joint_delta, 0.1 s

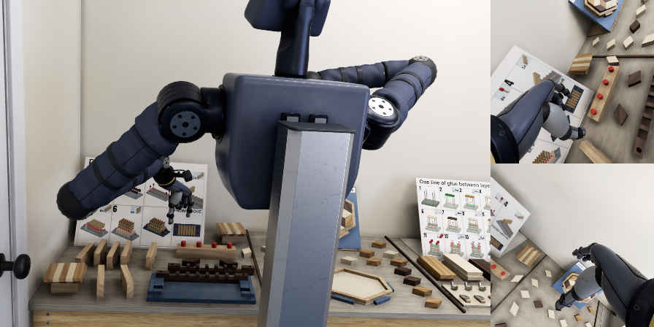R joints 127 51 -116 133 72 -71 85, 454 -164 1252, 0 0 -100, 100 0 0, 96, tips 15 -12 123, 21 106 124, 4 106 125, -13 107 122, -28 104 102. L joints 21 42 -37 111 50 -63 -5, 477 159 993, 0 0 -100, -69 72 0, 47, tips 15 -5 124, 15 -89 125, 6 -43 74, -10 -40 66, -21 -39 60. Torso joints 877. Base. Camera -868 355 1491, 94 -28 -22, -26 -96 9

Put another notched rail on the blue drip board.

R501503499502499500499500 L500499499501498498502501t500500500i500500500m500500500r500500500l500500500 B500500548
